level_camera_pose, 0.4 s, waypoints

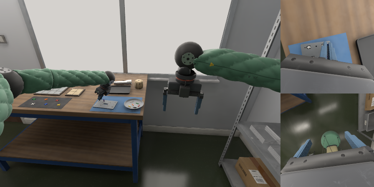R 157 319 463, 0 100 0, 98 0 -19, 110. L -296 520 898, -44 86 25, 50 0 87, 4. Camera 549, 0 47 88, 100 0 0
R539580366500600500598500481110 L426630475456586525550500587004

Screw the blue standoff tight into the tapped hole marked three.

L425630474490587549598500520000
